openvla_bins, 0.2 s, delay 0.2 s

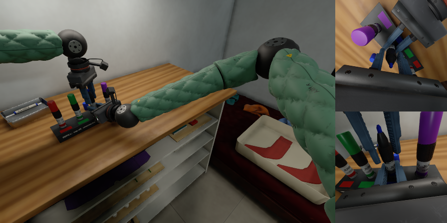R -317 -20 665, -84 -17 52, 52 -51 68, 20. L -314 -54 637, -1 80 60, -8 59 -80, 34. Base. Camera 437, 0 -80 -59

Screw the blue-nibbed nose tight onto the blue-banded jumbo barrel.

128 128 128 128 128 128 1 128 128 128 128 116 119 78 128 128 128
